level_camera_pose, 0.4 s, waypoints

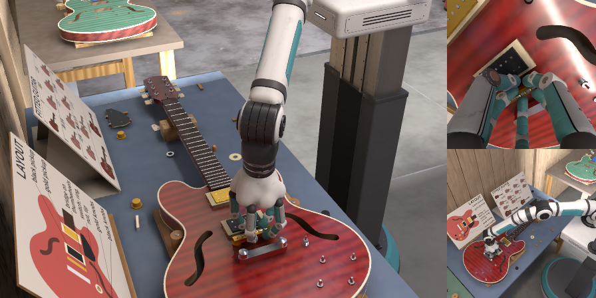R 44 713 764, -3 100 3, 33 4 -94, 30, tips 0 -16 145, 15 -4 147, 13 22 147, -14 23 147, -13 -3 148. Base. Camera 802, -2 56 83, 100 3 0
R511678441497600503533504406030t500500500i500500500m500500500r500500500l500500500 B500500500

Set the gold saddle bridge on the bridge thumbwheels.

R511675441497600503533503406038t500487501i514496500m502499500r498498499l485496498
